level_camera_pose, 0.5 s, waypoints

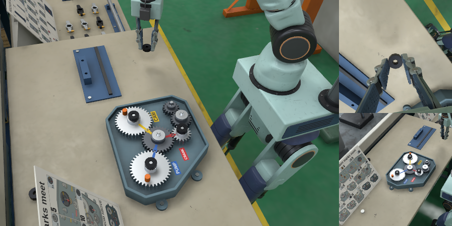R -30 733 954, 1 100 0, 99 -1 -14, 31. Base. Camera 828, 5 75 65, 100 -7 0
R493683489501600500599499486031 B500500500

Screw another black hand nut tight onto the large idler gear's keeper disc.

R495675471500600500599500511018
